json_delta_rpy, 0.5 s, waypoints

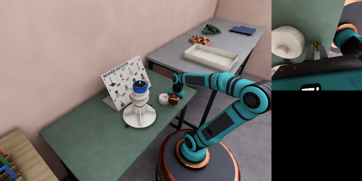R 312 -129 28, -2 14 -99, -98 -18 0, 17. Base. Camera 28 799 921, 44 -63 -64, -82 -57 0

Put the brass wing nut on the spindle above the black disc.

{"arm": {"position": {"x": 37.7, "y": 55.0, "z": 189.8}, "rotation": {"roll": -0.4, "pitch": 0.0, "yaw": 2.0}, "grip": 0.00}}
